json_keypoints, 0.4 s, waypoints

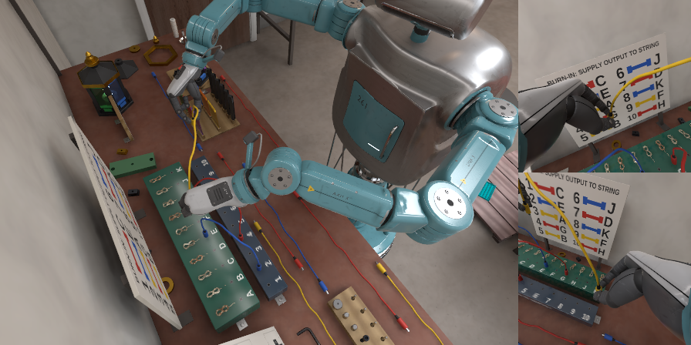R 592 -238 227, 3 46 -89, 100 -6 0, 2, tips 15 34 124, 16 57 125, 7 45 66. L 713 50 292, 30 -44 -85, -95 -4 -31, 1, tips 14 -35 125, 17 -57 126, 7 -45 63. Base. Camera 753 401 890, -28 -48 -83, -85 52 -2
{"right": {"points": [588.2, -293.6, 333.4, 580.6, -237.3, 227.1, 602.8, -238.6, 227.2], "thumb": [14.8, 33.7, 124.4], "index": [16.1, 57.3, 125.3], "middle": [6.7, 44.6, 66.3]}, "left": {"points": [677.8, 102.4, 394.0, 703.3, 49.6, 288.8, 723.4, 50.4, 295.4], "thumb": [14.5, -35.0, 124.6], "index": [16.7, -57.0, 126.1], "middle": [6.8, -45.4, 62.7]}, "base": [0.0, 0.0, 0.000]}

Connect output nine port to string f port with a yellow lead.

{"right": {"points": [601.7, -287.9, 285.2, 596.4, -219.0, 186.6, 616.3, -220.2, 186.7], "thumb": [15.6, 38.8, 122.3], "index": [16.8, 52.3, 123.7], "middle": [6.7, 44.5, 66.1]}, "left": {"points": [702.6, 87.5, 302.7, 724.8, 19.2, 206.0, 744.0, 20.0, 211.9], "thumb": [16.5, -48.4, 120.6], "index": [18.4, -43.8, 121.6], "middle": [6.8, -45.4, 62.6]}, "base": [0.1, 0.0, 0.000]}
